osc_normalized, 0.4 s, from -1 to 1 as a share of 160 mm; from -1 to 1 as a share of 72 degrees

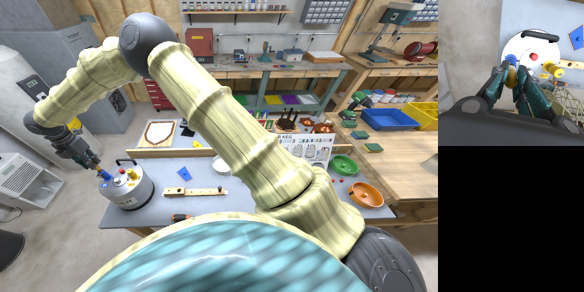R 676 380 326, 1 0 -100, -44 -90 0, 18. Base. Head -20 48. Camera 125 -27 860, 63 -23 -74, -34 -94 0

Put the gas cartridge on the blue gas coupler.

[-0.001, -0.001, -0.002, 0.003, -0.002, -0.505, 0.47, 0.000, 0.000, 0.000, 0.000, 0.000]
